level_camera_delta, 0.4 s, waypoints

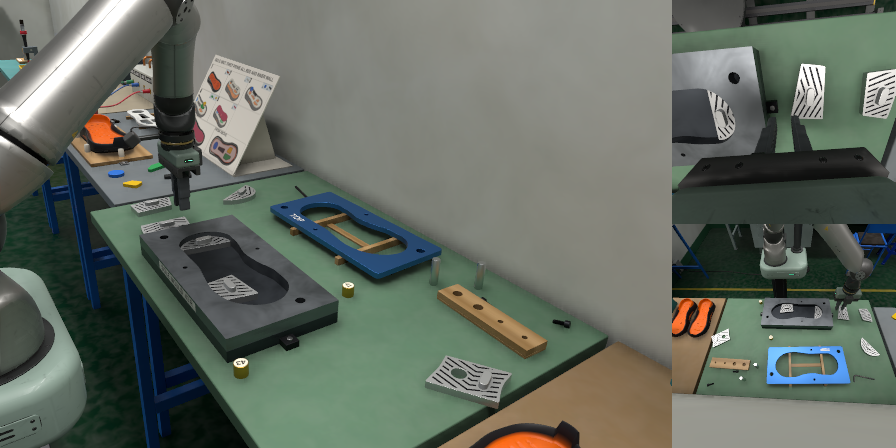R -304 457 1076, 0 100 0, -58 0 82, 20. Base. Camera 538, 2 42 91, 100 -4 0

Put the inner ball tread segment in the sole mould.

R501500500 B501552500
